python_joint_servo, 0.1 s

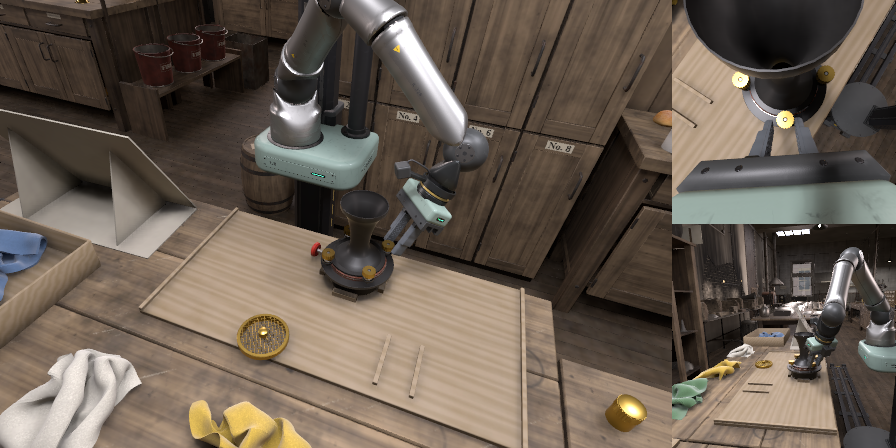R joints -40 42 26 94 -45 68 -41, 398 389 92, 27 -36 -89, -79 -61 0, 30. Torso joints 538. Camera 1011 462 610, -74 -24 -62, -36 93 6
arm.servo_j([-0.692, 0.727, 0.445, 1.648, -0.790, 1.187, -0.713])
arm.gripper.move(0.030)
torso.move(0.538)

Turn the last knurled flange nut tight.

arm.servo_j([-0.682, 0.709, 0.445, 1.679, -0.792, 1.169, -0.708])
